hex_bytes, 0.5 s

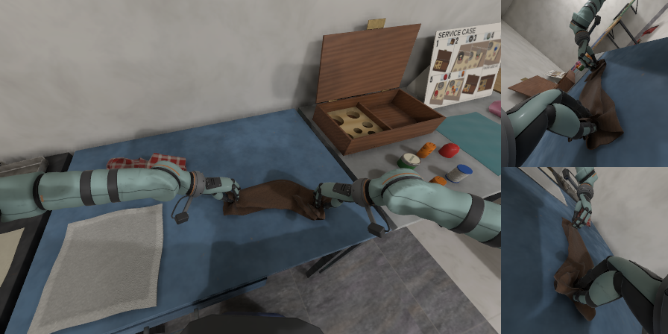R 191 480 259, -12 99 9, -81 -14 57, 0, tips 12 29 105, 18 40 105, 3 40 105. L -55 484 282, 29 95 10, -90 31 -32, 1, tips 13 -31 105, 18 -45 105, 3 -44 106. Base. Head 2 38. Camera 1284, -1 77 64, 100 1 0

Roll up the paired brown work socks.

817917671C828057A3FFF8008008008008008008008008007FF8037FD800800800FFF800800800800800800800800800800800800800800
